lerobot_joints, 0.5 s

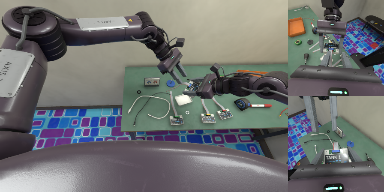R joints 57 87 -78 123 -30 6 -117, 459 -218 1021, 42 59 -69, 84 -55 5, 74. L joints 96 8 -107 72 -37 48 -130, 465 -166 1081, -40 -64 -65, -83 56 -5, 36. Torso joints 819. Base. Camera 122 -2 1513, 49 1 -87, 2 -100 0
{"right_j1.pos": 57.2, "right_j2.pos": 87.4, "right_j3.pos": -78.0, "right_j4.pos": 122.6, "right_j5.pos": -29.9, "right_j6.pos": 6.3, "right_j7.pos": -117.3, "right_grip.pos": 67, "left_j1.pos": 95.6, "left_j2.pos": 7.6, "left_j3.pos": -107.5, "left_j4.pos": 72.4, "left_j5.pos": -37.4, "left_j6.pos": 47.5, "left_j7.pos": -130.1, "left_grip.pos": 33, "t1.pos": 819.3, "forward.pos": 0.0, "left.pos": 0.0, "turn_left.pos": 0.0}

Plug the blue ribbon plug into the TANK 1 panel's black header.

{"right_j1.pos": 57.8, "right_j2.pos": 75.4, "right_j3.pos": -75.7, "right_j4.pos": 112.8, "right_j5.pos": -31.8, "right_j6.pos": -6.8, "right_j7.pos": -104.4, "right_grip.pos": 59, "left_j1.pos": 99.1, "left_j2.pos": 15.0, "left_j3.pos": -108.1, "left_j4.pos": 77.5, "left_j5.pos": -38.9, "left_j6.pos": 50.3, "left_j7.pos": -131.7, "left_grip.pos": 33, "t1.pos": 819.3, "forward.pos": 0.0, "left.pos": 0.0, "turn_left.pos": 0.0}
